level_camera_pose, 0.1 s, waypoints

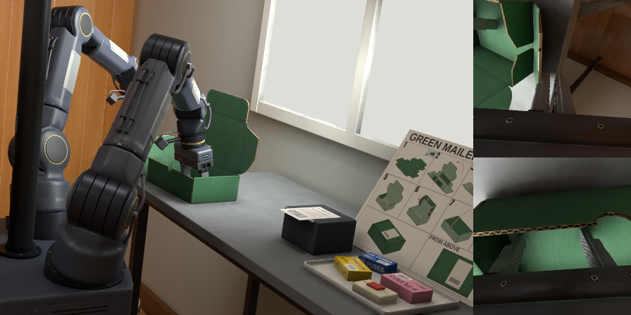R -40 508 1902, 17 98 13, -59 0 80, 70. L -177 442 2111, 46 82 -34, -50 56 67, 6. Base. Camera 524, 3 21 98, 99 -13 0
R490627725517598513441500580070 L456611778546582466450556567006 B500500500

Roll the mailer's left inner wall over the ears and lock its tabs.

R490630725517598512441500580070 L457608775555573459455567559046
